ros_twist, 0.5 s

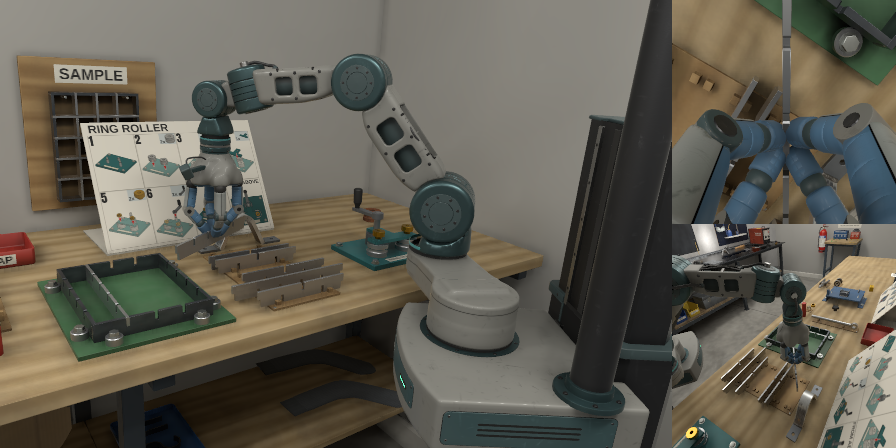R 525 -286 89, 1 0 -100, 40 -92 1, 6, tips 0 -10 156, 14 0 156, 0 14 156, -10 0 157. Base. Camera 314 793 440, -3 -96 -29, -100 2 6

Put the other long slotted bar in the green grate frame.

twist: {linear: {x: 0.072, y: 0.152, z: 0.001}, angular: {x: 0.00, y: -0.03, z: 1.08}}
gripper: {position: 0.000}
thumb: {thumb_x: 0.000, thumb_y: 0.000, thumb_z: 0.000}
index: {index_x: 0.000, index_y: 0.000, index_z: 0.000}
middle: {middle_x: 0.000, middle_y: 0.000, middle_z: 0.000}
ring: {ring_x: 0.000, ring_y: 0.000, ring_z: 0.000}
cmd_vel: {linear: {x: 0.000, y: 0.000}, angular: {z: 0.000}}
